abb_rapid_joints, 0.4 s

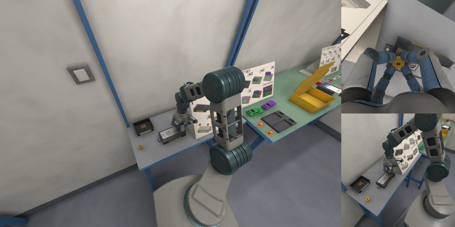R joints 47 -62 23 119 1 38 -66, 503 -41 63, 0 -1 -100, 17 99 -1, 21, tips 0 -20 157, 21 0 157, 0 21 157, -20 0 156. Torso joints 590. Base. Camera 17 145 761, 66 -15 -74, -23 -97 0
MoveAbsJ [47.3,-61.7,23.0,119.2,0.7,37.8,-66.1], vmax, fine, tool0;
g_MoveTo 21.5;
Set_thumb [0.0,-19.6,156.5];
Set_index [20.6,0.0,156.7];
Set_middle [0.0,20.9,156.5];
Set_ring [-19.9,0.0,156.0];
Set_torso [590.4];
Set_base [0.0,0.0,0.0];

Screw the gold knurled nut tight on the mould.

MoveAbsJ [42.3,-55.3,21.1,122.1,0.4,36.8,-17.6], vmax, fine, tool0;
g_MoveTo 6.5;
Set_thumb [0.0,-6.6,149.6];
Set_index [-0.2,0.0,144.6];
Set_middle [0.0,0.9,145.2];
Set_ring [-1.2,0.0,145.7];
Set_base [0.2,0.0,0.0];
